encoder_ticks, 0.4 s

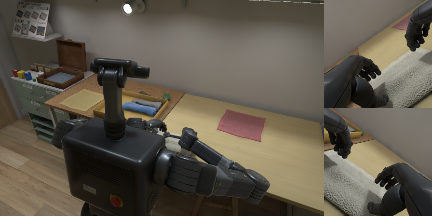R joints 54 43 -67 126 12 -70 71, 486 -83 806, 29 19 -94, 94 15 32, 45, tips 15 17 124, 21 77 126, 4 77 125, -13 76 122, -28 78 109. L joints 56 38 -70 123 11 -72 72, 490 52 806, 29 -19 -94, -93 16 -32, 45, tips 15 -17 125, 21 -78 125, 4 -78 125, -12 -77 122, -27 -80 109. Torso joints 207. Base. Camera -392 -356 1602, 77 35 -54, 41 -91 -1
2663,2538,1281,3483,2180,1254,2859,45,15,17,124,21,77,126,4,77,125,-13,76,122,-28,78,109,2688,2477,1254,3453,2170,1231,2867,45,15,-17,125,21,-78,125,4,-78,125,-12,-77,122,-27,-80,109,207,0,0,2048

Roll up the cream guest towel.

2647,2544,1279,3523,2187,1220,2866,46,15,16,124,21,77,125,4,78,125,-13,78,122,-28,80,109,2671,2484,1254,3492,2177,1196,2876,46,15,-17,125,21,-78,125,4,-77,125,-12,-78,122,-27,-79,110,207,0,0,2048
